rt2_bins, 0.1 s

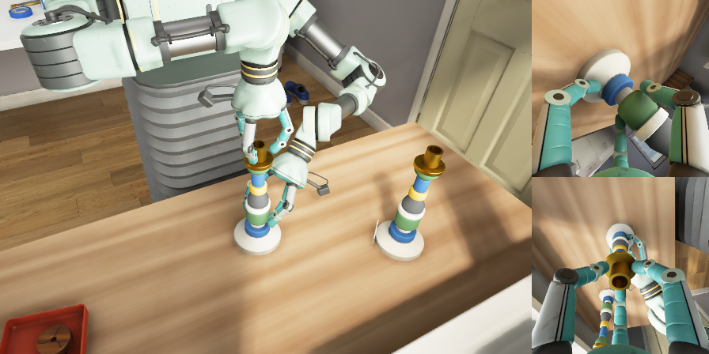R 474 -2 264, 0 0 -100, -68 74 0, 39, tips 0 -27 147, 24 13 147, -24 14 146. L 469 18 62, 28 -69 -67, 92 1 38, 65, tips 0 40 146, 35 -20 147, -35 -20 147. Camera 991 -264 724, -65 35 -68, 46 89 2

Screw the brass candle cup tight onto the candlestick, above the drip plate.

0 128 128 128 128 129 127 219 128 128 128 128 128 128 128 128 128 128 128 128 128 128 128 102 128 128 128 128 128 128 128 128 128
